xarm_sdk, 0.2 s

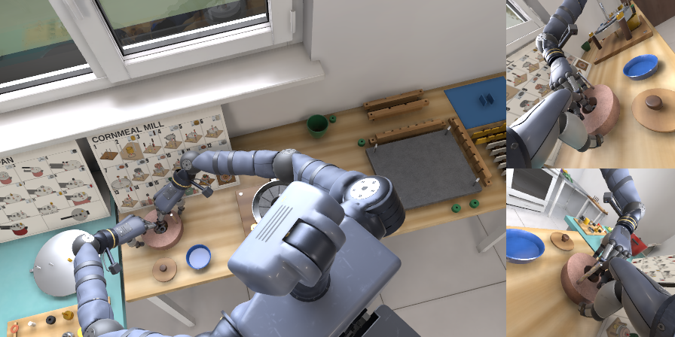R 577 69 35, 0 22 -98, 2 98 22, 33, tips 15 14 124, 15 80 125, 7 43 74, -10 41 66, -22 39 59. L 578 162 36, 0 -22 -98, 2 98 -22, 34, tips 15 -13 125, 15 -81 125, 7 -44 74, -10 -40 66, -22 -39 59. Base. Camera -67 146 1307, 40 -27 -88, -68 -73 -9
right.set_servo_cartesian([577.1, 68.8, 35.4, 167.4, -0.1, 178.7])
right.set_gripper_position(294)
right.move_thumb(14.6, 13.7, 124.0)
right.move_index(14.7, 80.3, 125.0)
right.move_middle(6.5, 43.5, 74.0)
right.move_ring(-10.0, 40.7, 65.8)
right.move_little(-21.5, 39.5, 59.4)
left.set_servo_cartesian([578.2, 161.5, 35.7, -167.3, 0.0, 178.9])
left.set_gripper_position(300)
left.move_thumb(15.0, -13.2, 124.6)
left.move_index(15.3, -80.6, 125.1)
left.move_middle(6.6, -43.6, 73.9)
left.move_ring(-10.0, -40.0, 65.8)
left.move_little(-21.6, -38.7, 59.4)
base.move(0.0, 0.0, 0.0)

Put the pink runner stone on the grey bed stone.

right.set_servo_cartesian([577.3, 68.8, 24.2, 167.4, 0.1, 178.7])
right.move_thumb(14.7, 13.7, 124.0)
right.move_index(14.7, 81.1, 124.8)
right.move_middle(6.5, 43.5, 74.1)
right.move_ring(-10.0, 40.7, 65.9)
right.move_little(-21.1, 39.6, 58.9)
left.set_servo_cartesian([578.4, 161.6, 24.5, -167.4, 0.1, 178.9])
left.move_thumb(15.1, -13.1, 124.7)
left.move_middle(6.6, -43.6, 74.0)
left.move_ring(-10.0, -40.1, 65.9)
left.move_little(-21.4, -38.6, 59.4)
